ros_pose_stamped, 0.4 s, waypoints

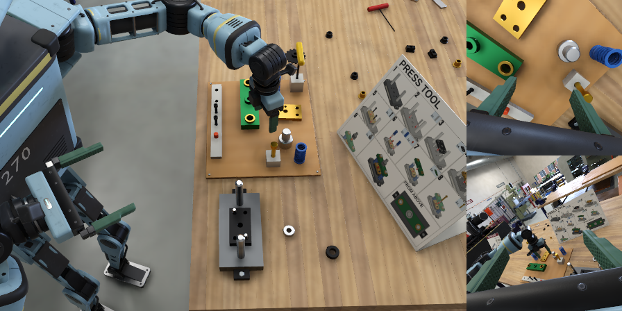R 410 -86 454, 56 83 -9, 77 -55 -33, 110. L 519 406 113, 1 0 -100, 73 -68 0, 80. Base. Camera 771 -382 1102, -24 52 -82, 93 38 -3
right_pose: {position: {x: 0.4098, y: -0.0865, z: 0.4544}, orientation: {x: -0.701, y: -0.235, z: -0.533, w: 0.411}}
right_gripper: {position: 0.1100}
left_pose: {position: {x: 0.5185, y: 0.4057, z: 0.1130}, orientation: {x: 0.917, y: 0.399, z: 0.003, w: 0.001}}
left_gripper: {position: 0.0799}
base: {forward: 0.0000, left: 0.0000, turn_left: 0.000}

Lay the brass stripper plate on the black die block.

right_pose: {position: {x: 0.4099, y: -0.0864, z: 0.4544}, orientation: {x: -0.701, y: -0.235, z: -0.533, w: 0.411}}
left_pose: {position: {x: 0.5393, y: 0.5195, z: 0.0735}, orientation: {x: 0.980, y: 0.198, z: 0.004, w: -0.001}}
base: {forward: 0.0000, left: 0.0002, turn_left: 0.000}
